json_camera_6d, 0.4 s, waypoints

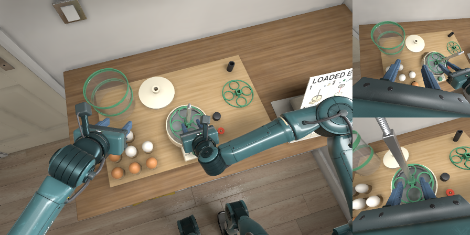R 53 27 721, -20 -42 88, 96 -27 9, 44. L -163 19 565, 12 -33 94, 99 13 -8, 55. Base. Camera 1682, -2 -36 -93
{"right": {"position": [0.053, 0.027, 0.721], "rotation": [-0.203, -0.866, -0.458, 0.958, -0.271, 0.088], "gripper": 0.044}, "left": {"position": [-0.163, 0.019, 0.565], "rotation": [0.099, -0.934, -0.344, 0.988, 0.135, -0.080], "gripper": 0.055}, "base": [0.000, 0.000, 0.000]}

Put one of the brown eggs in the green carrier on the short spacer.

{"right": {"position": [0.127, -0.002, 0.649], "rotation": [-0.279, -0.847, -0.452, 0.919, -0.372, 0.130], "gripper": 0.044}, "left": {"position": [-0.207, 0.081, 0.661], "rotation": [0.340, -0.933, -0.122, 0.921, 0.356, -0.160], "gripper": 0.055}, "base": [0.000, 0.000, 0.000]}
